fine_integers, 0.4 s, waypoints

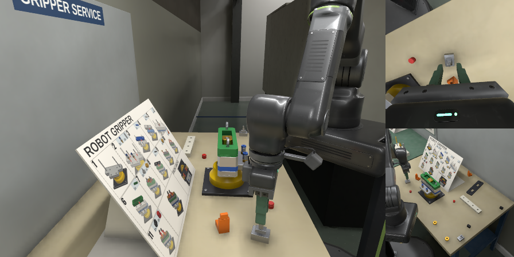R -18 469 850, 0 0 -100, -51 86 0, 34. Base. Camera -294 848 1201, 77 -55 -32, -59 -81 -3
-1812,46881,85022,8262,-30307,-32,3369,0,0,0

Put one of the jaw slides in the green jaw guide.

-1747,46804,81040,8264,-30316,16,3369,3,3,0
